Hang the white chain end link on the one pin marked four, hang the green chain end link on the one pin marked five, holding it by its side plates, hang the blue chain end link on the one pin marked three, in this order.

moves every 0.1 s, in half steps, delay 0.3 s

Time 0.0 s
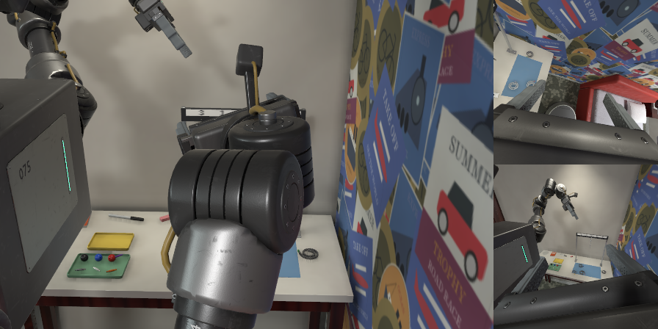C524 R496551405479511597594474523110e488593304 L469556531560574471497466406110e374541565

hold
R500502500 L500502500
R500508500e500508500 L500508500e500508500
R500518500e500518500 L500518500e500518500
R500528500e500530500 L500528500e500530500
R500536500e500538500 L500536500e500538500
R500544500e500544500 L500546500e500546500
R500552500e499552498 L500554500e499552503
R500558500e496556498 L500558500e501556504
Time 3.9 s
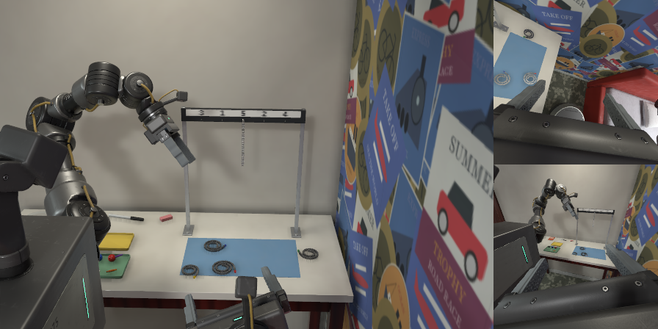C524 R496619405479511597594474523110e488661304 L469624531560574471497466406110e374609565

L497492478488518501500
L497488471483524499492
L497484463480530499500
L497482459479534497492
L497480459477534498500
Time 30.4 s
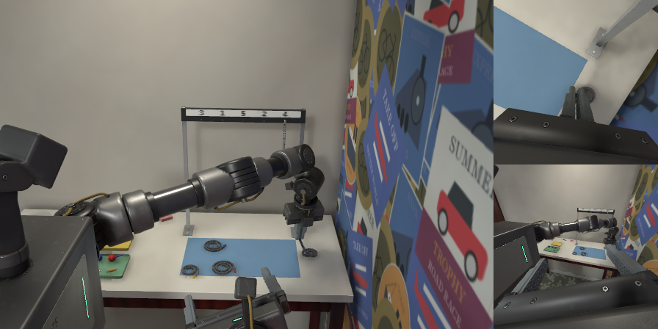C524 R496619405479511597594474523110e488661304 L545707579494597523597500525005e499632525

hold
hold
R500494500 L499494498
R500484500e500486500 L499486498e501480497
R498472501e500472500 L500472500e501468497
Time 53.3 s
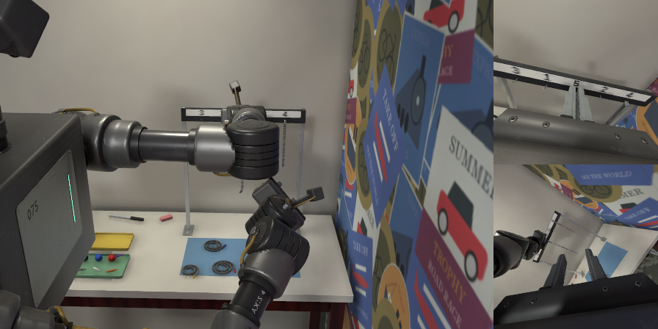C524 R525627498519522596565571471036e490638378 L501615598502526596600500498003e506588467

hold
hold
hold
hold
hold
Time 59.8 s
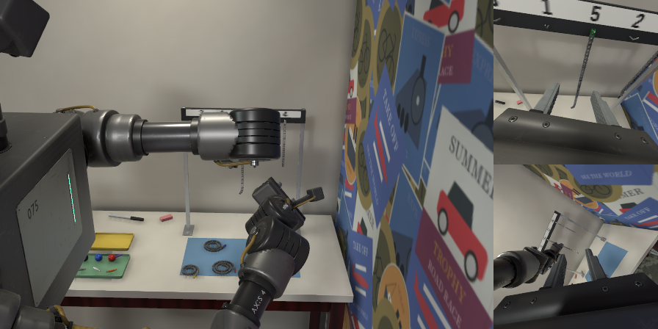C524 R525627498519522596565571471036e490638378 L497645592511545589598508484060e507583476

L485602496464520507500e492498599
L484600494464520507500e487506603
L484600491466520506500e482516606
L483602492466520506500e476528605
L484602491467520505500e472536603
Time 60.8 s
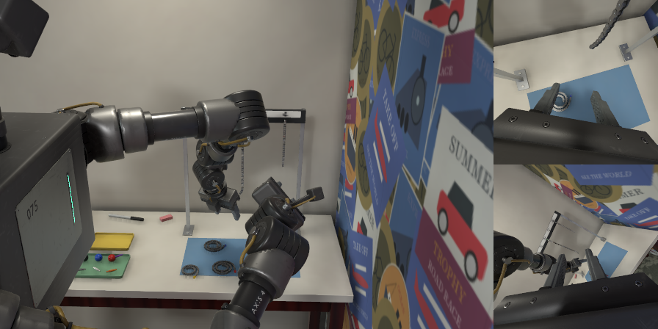C524 R525627498519522596565571471036e490638378 L490695589523587543586502450060e502591520

L499508498
hold
hold
hold
L500502500497500502460
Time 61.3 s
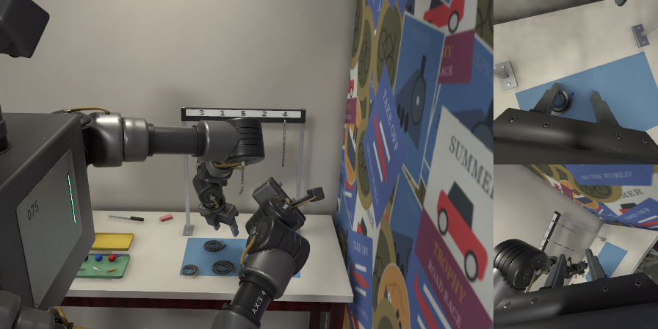C524 R525627497519522596565571471036e490638378 L490708588524589538585500447060e501605520

L501508502489498505460
L499514503482498509460
L501520504476498514465
L501522504471496517500
L501522504469496518500
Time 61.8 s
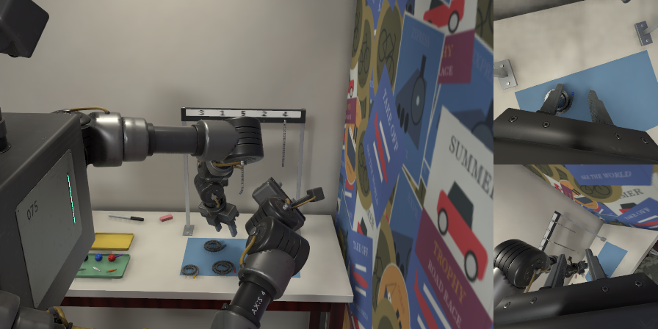C524 R525627497519522596565571471036e490638378 L490709588521591534585500448040e500605521

L499520503471496517500e472518548
L499520503474498515500e472530541
L498520501479498512500e473530535
L500520500486498507500
L499520498
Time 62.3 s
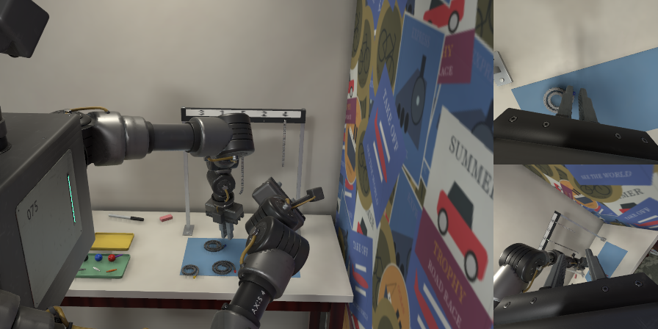C524 R525627497519522596565571471036e490638378 L490714589507599512587500450012e495607532

L498520497498500501500
L497516495
L498512494e500516493
L498506494e502512492
hold
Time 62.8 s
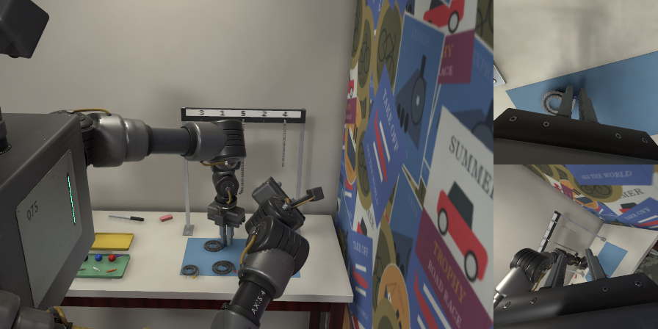C524 R525627497519522596565571471036e490638378 L490720589502600503587500451012e490613538

L498504497
hold
hold
L499502496
L499500496
L499498496
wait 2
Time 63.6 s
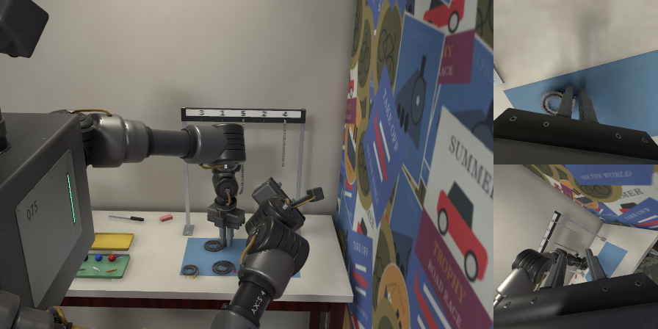C524 R525627497519522596565571471036e490638378 L490720589502600504587500451012e490614537

hold
L500500500500500500488
hold
hold
hold
hold
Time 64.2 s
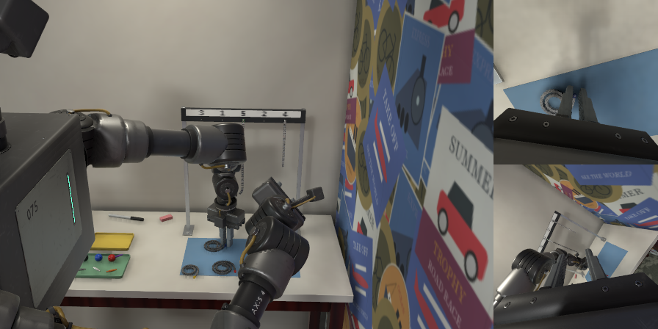C524 R525627497519522596565571471036e490638378 L490720588502600503587500451008e490614536

hold
R500498500501498494500 L500480500
R500498500501498487500 L500460500
R499496498499496477500 L502434496499500498500
R496494498497494471500 L503420491498498494500
R496492498498492465500 L511404481498492487500
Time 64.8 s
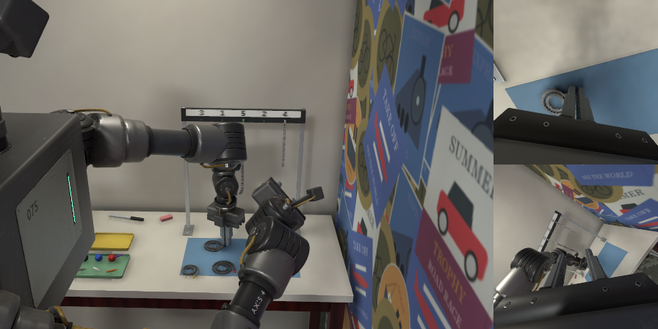C524 R525627498518521596566569472036e490638378 L490718589502600504587500451005e491613536

R497494499499492462500 L518396469497488481500
R497492499499492460500 L525390462495486474500
R497492499498492461500 L524390460496484472500
R499494498498494461500 L524388460494484470500
R497494499499494462500 L525386459494484470500
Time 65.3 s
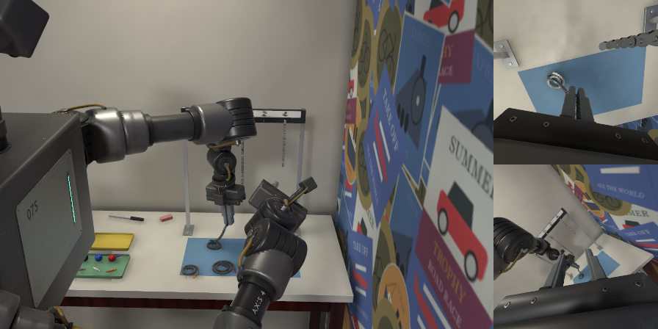C524 R524625498518517597586545476036e492636375 L493693583515599502590488457005e496592532

R497494499500494461500 L527388458493484471500e482384488
R497492499499494460500 L528388455494486473500e471374488
R497494499499494460500 L527390453493488476500e466380482
R497492499498496461500 L525392452494490477500e457382478
R499496498498496461500 L528394445493492478500e457390468
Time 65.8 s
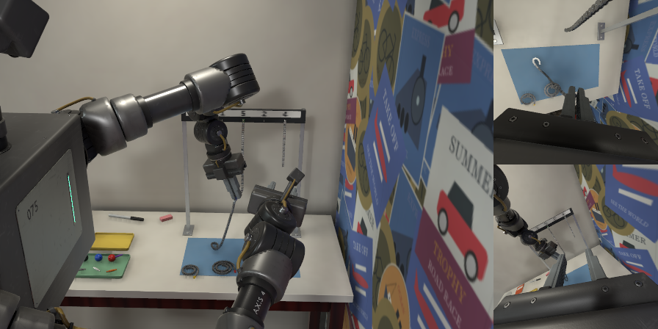C524 R524624498518513598597516480036e493635373 L499668574536593502589466470005e495571529

R499492498499496460500 L534396439493494478500e464404457
R497494499500496461500 L536404432492496481500e475424442
R498494501500496461500 L543412423491496482500e475430435
R499494498498496461500 L546426414489498483500e468430437
R499494498498498461500 L549438407490500485500e470438433
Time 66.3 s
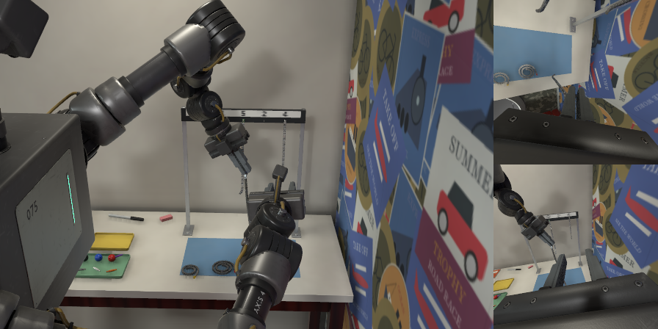C524 R523622498518508598597482484036e495633371 L506641561554584501583448479005e486543521

R497492499499498460500 L550450402489500488500e483456425
R497494502499498460500 L552460398491502489500
R500492507499498462500 L551468401489502491500
R501494516498500465500 L547474408490504492500
R506494537499500474500 L535482431491502494500
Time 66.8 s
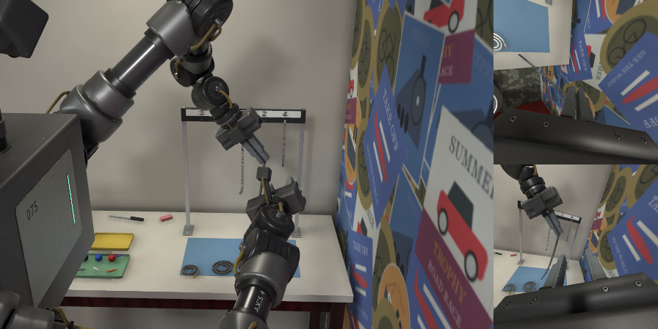C524 R523621498517503598585450487036e496630369 L517625539564577495576436485005e480527504

R506498556500500486500e498476552 L524488453495502496500
R506498559e501468555 L512492478
R505500547499500498500e498474544
R505500526e498488526
Re498496511
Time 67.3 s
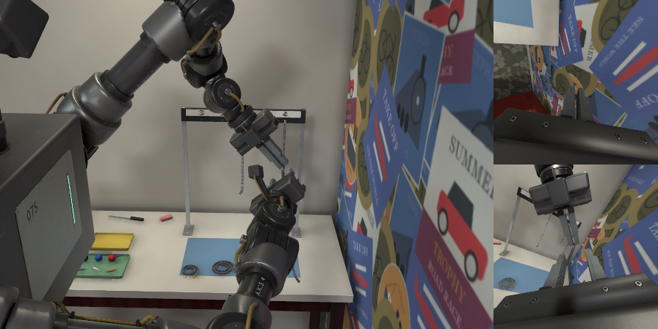C524 R524620506517500599572432488036e497626375 L526620520567573489572432488005e481526487

hold
L499500498499500498500
hold
L499500503
hold
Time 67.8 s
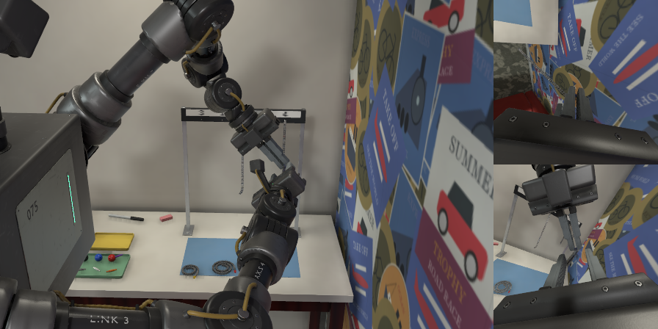C524 R525619511517500599572432488036e497623381 L527620520567573489572432487005e481526486

hold
hold
hold
hold
R498500501
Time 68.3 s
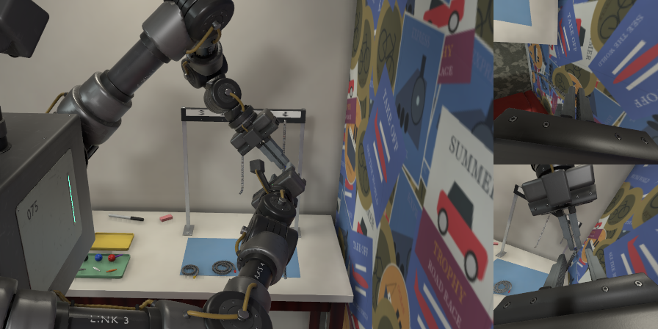C524 R525620511517500599572432488036e497623381 L527620520568572488571431488005e481526487

hold
hold
hold
hold
hold
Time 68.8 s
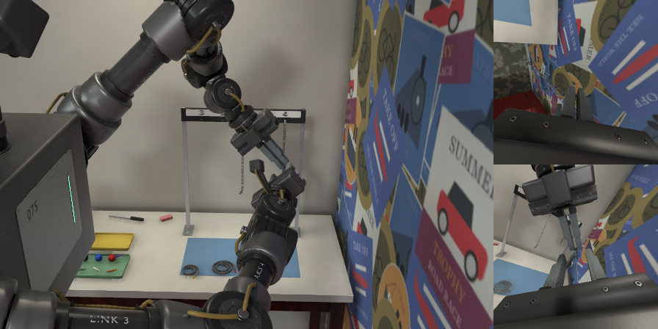C524 R525620511517500599572432488036e497623381 L527620520568572488571431488005e481526487

hold
hold
hold
hold
hold
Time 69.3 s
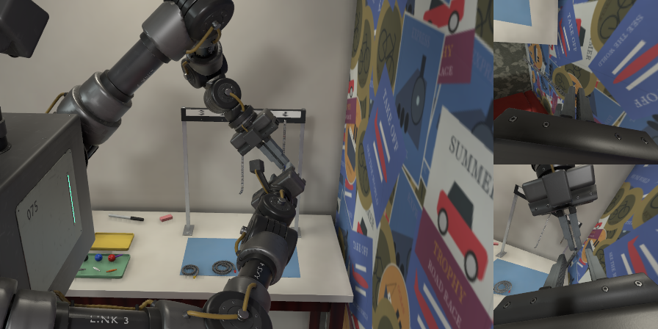C524 R525620511517500599572432488036e497623381 L527620520568573488571431488005e481526487

hold
hold
hold
hold
hold
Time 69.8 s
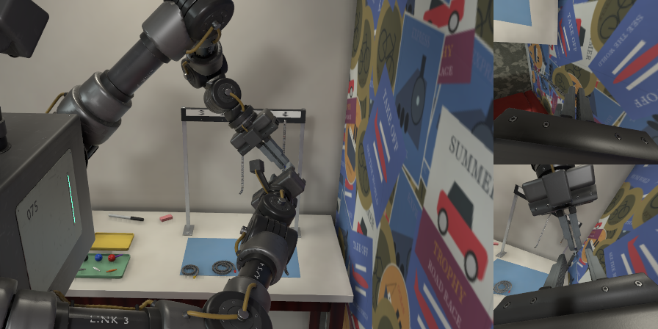C524 R525620511517500599572432488036e497623381 L527620520568573488571431488005e481526487

hold
hold
hold
hold
R501500502
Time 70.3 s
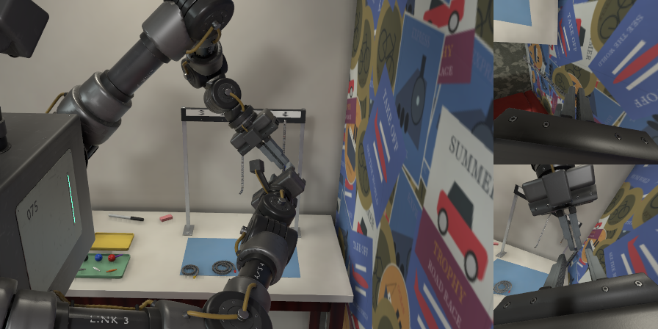C524 R525620511517500599572432488036e497623381 L527620520568573488571431488005e481526487

R501500509
R502498518e499486517
R501498523e499480524
R502498525e498480526
R501500523e495488525
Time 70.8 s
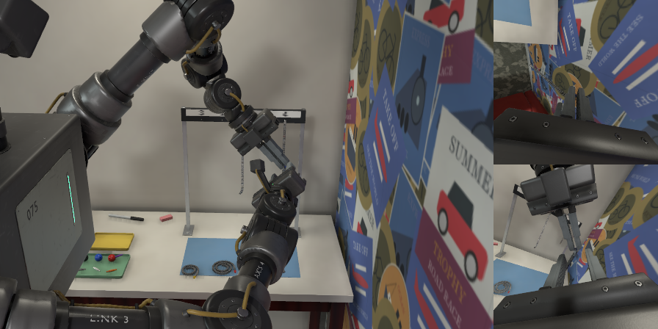C524 R525620512517500599572432488036e496623382 L527620520568573489571431488005e481526487

R502498521e494492523
R502500513e496496515
hold
hold
R497498499502500499464
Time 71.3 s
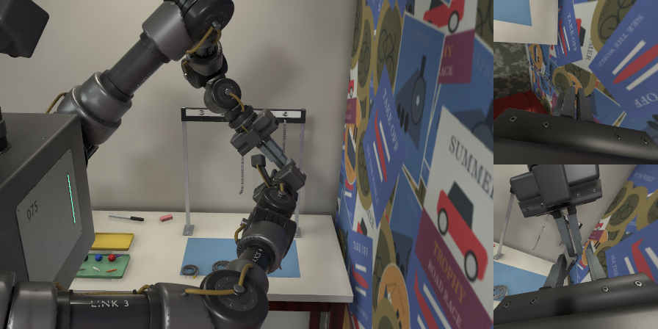C524 R526619518517500599572432488036e496619388 L527620520568573488572431488005e481526487

hold
R499500498500500500500
R500500500
hold
hold
